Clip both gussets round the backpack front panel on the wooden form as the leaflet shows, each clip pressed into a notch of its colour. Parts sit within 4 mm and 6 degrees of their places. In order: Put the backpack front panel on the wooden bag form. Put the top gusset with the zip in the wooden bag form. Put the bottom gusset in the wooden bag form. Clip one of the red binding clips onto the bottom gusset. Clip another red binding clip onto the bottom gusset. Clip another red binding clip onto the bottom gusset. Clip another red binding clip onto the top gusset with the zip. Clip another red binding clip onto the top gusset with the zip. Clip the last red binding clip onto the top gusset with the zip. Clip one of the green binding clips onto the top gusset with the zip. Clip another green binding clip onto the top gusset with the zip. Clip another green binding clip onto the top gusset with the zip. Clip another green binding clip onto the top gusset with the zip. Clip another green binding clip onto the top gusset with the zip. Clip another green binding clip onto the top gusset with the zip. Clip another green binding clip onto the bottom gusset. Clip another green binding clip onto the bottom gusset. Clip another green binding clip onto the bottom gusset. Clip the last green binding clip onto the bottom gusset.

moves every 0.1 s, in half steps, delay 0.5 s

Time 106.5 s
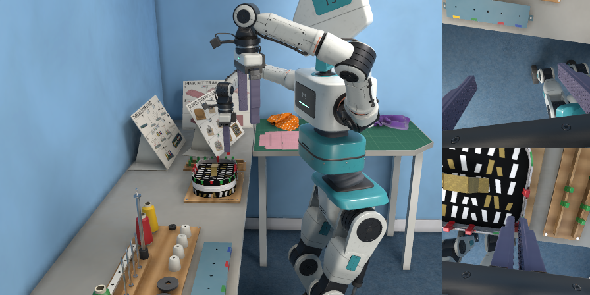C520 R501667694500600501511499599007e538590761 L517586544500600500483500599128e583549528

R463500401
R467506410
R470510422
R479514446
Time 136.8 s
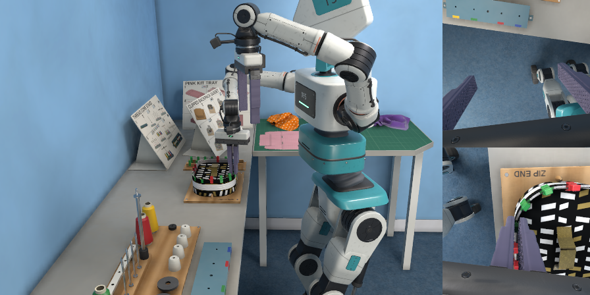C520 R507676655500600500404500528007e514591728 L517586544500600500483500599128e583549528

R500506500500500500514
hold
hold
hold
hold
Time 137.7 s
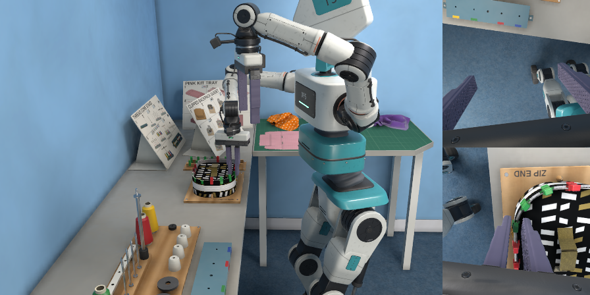C520 R507677655500600500404500528021e514592728 L517586544500600500483500599128e583549528

R488472521500516500500e510480520
R477476540500526500500
R466486559500534500500
R460496572500538500500
R458500575501538498500
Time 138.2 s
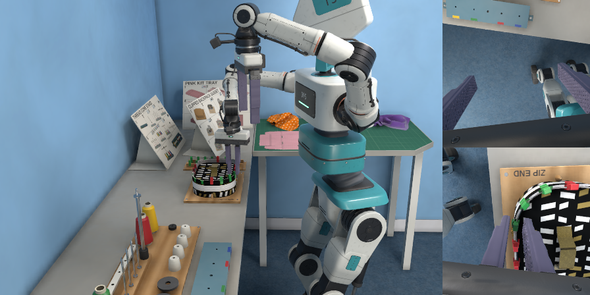C520 R507675656500600500404500529021e514591728 L517586544500600500483500599128e583549528

R457500577501538498500
R457500577502538501500e531500543
R455500576502538501500e529500538
R456500574502538501500e528502535
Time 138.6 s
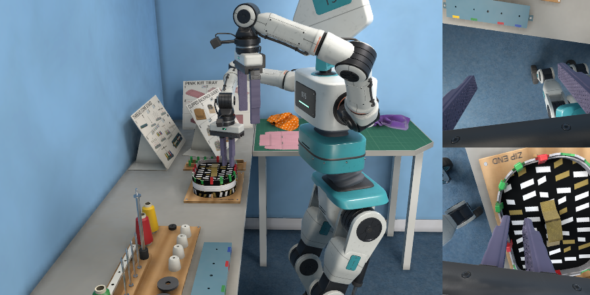C520 R501671666500600499413500549021e518588736 L517586544500600500483500599128e584549527

R456502574502538501500e524506529
R455500576500538500500e525502527
R455500576500538500500
R457504573502538501500
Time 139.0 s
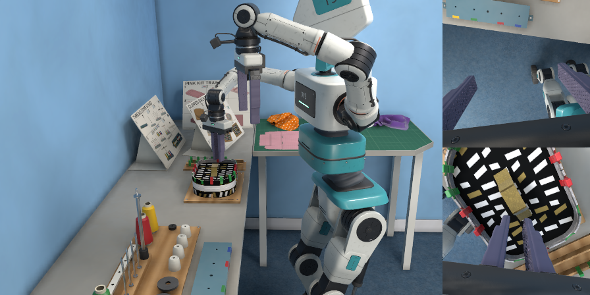C520 R491671683500600500431500572021e525590747 L517586544500600500483500599128e584549527

R460512572502538501500
R461526570502538501500
R462540566502538501500
R464548563502536501500
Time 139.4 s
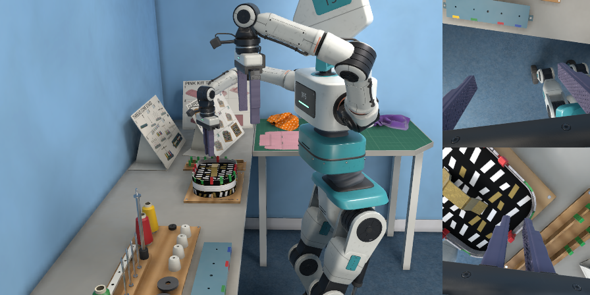C520 R481671700501600499455501590021e531591754 L517586544500600500483500599128e584549528

R466546559501536503500
R472536546499530502500
R481526531500520500500e494502493
R491512515e495500496
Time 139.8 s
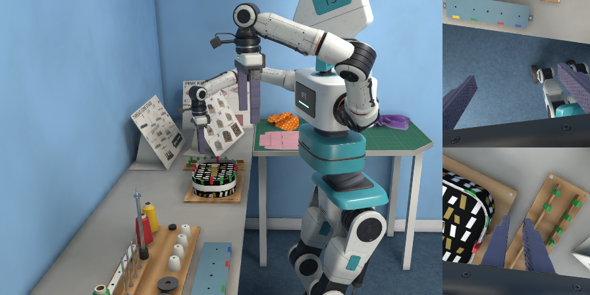C520 R472675716501600500484500599021e533593757 L517586544500600500483500599128e584549528

R496502505501502503500e500498500
Re501500503
hold
hold
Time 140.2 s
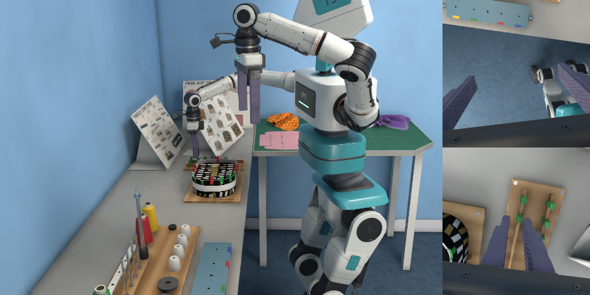C520 R465684727501600499509501600021e532597757 L517586544500600500483500599128e584549528

R500506500
R502514501
R502520501
R500524500
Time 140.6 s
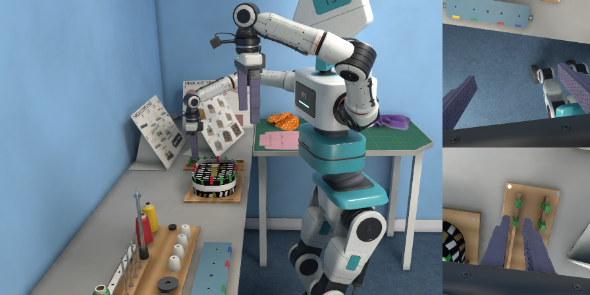C520 R465685729500600500511500599021e532597756 L517586544500600500483500599128e584549528

R498520499
R500512500
hold
hold
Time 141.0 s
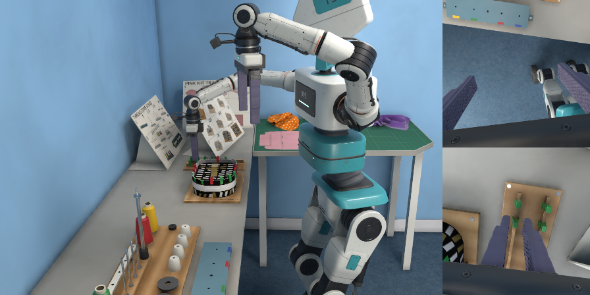C520 R465687729500600500511500599021e532598756 L517586544500600500483500599128e584549527

R500500500500500500479
hold
hold
hold
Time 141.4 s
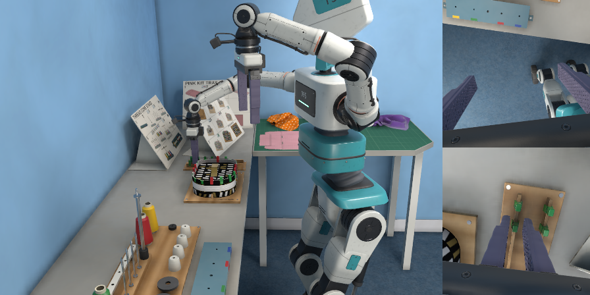C520 R465691729500600500511500599021e531599755 L517586544500600500483500599128e584548527

R500498500
R500490500
R501478498
R501458487500504500500
R505444471500506500500
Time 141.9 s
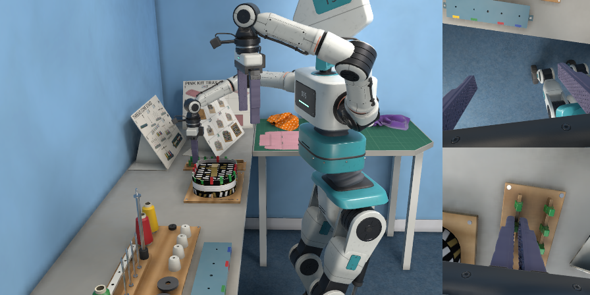C520 R465691729500600500511500599007e531599755 L517586544500600500483500599128e584548527

R507440448501508498500e492472489
R508442426501510498500e482468478
R509446414501510498500
R511452406500510500500
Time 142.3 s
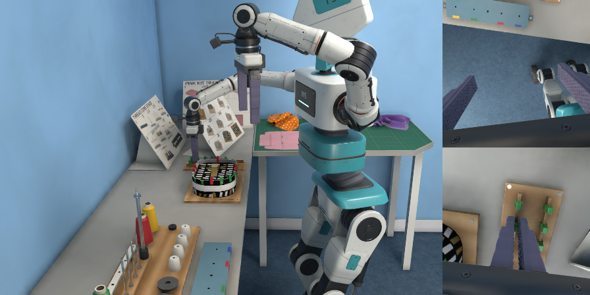C520 R465687728500600500511500599007e531599756 L517586544500600500483500599128e584548527

R513464402498510499500
R512476399498510499500
R511488397500510500500e467484449
R512496395500510500500e464488441
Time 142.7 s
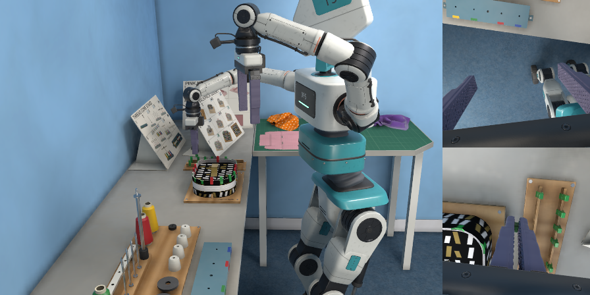C520 R466674715500600501518499598007e530593754 L517586544500600500483500599128e583549528

R512500395498510499500e465494437
R512502395498510499500e469494435
R512500395500510500500
R512500395499510502500
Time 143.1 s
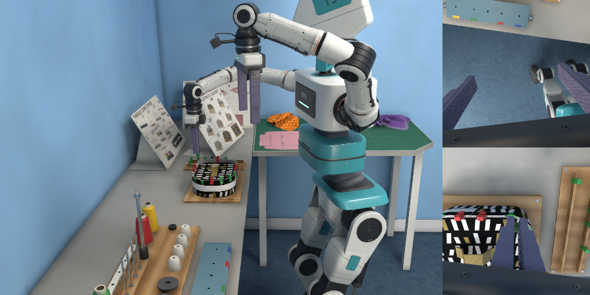C520 R469667693500600500526500597007e524589746 L517586544500600500483500599128e583549528

R512506404497510501500
R510510417498510499500
R507514443500506500500
R503514470499504502500
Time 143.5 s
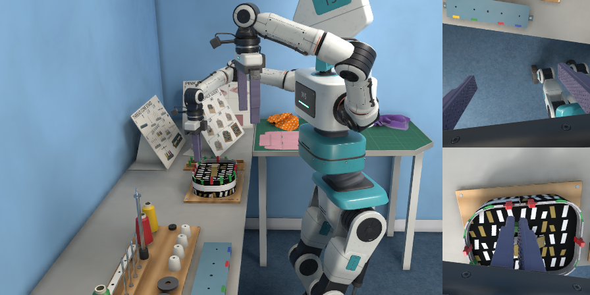C520 R472667669500600501534499594007e516587731 L517586544500600500483500599128e584549528

R501510489
hold
hold
hold
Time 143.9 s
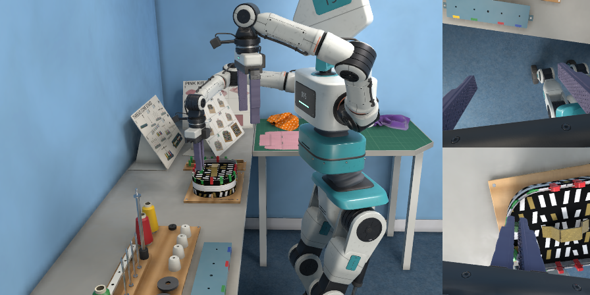C520 R474668649501600501540499591007e511588715 L517586544500600500483500599128e584549528

R500506500e501494498
R501514498
R501522498
R501528498
R500528500
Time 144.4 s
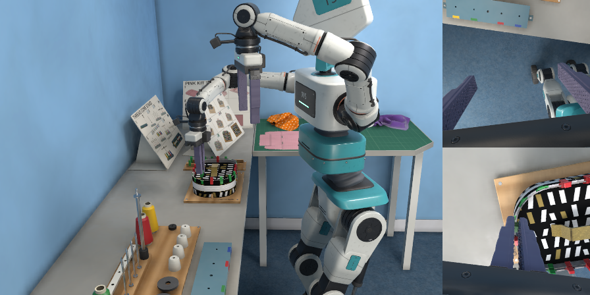C520 R475670647500600500542500591007e510590712 L517586544500600500483500599128e584549528

R502526501
R500520500
R501518503500500500500
R501520503
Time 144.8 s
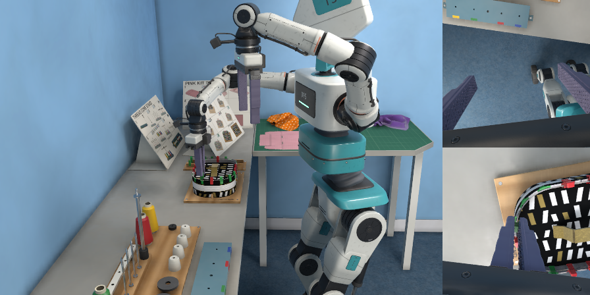C520 R475673647500600500542500591007e510590711 L517586544500600500483500599128e584549528

R501518503
R501512503
R501504503
R501496503
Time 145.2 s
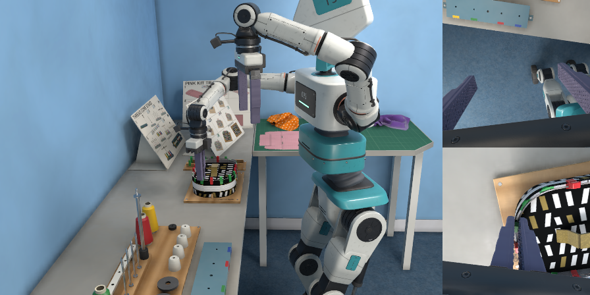C520 R475677646500600500542500591007e510592711 L517586544500600500483500599128e584549528

R499490502
R500490500
hold
hold
